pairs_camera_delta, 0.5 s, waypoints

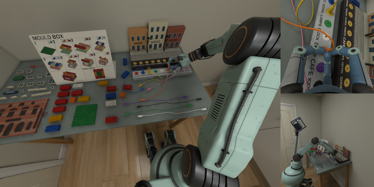R 211 -189 690, -70 24 68, 10 -90 43, 2, tips 0 -13 133, 8 9 133, 1 0 124. Base. Camera 552, 0 -50 -87

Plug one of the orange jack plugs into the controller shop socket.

position x=+1 y=-1 z=+0 rotation rx=-0.5 ry=+3.1 rz=-1.8 grip=+6 thumb thumb_x=+0 thumb_y=-4 thumb_z=+0 index index_x=+4 index_y=+3 index_z=+0 middle middle_x=-4 middle_y=+2 middle_z=+0 | base forward=+0 left=+0 turn_left=+0.0
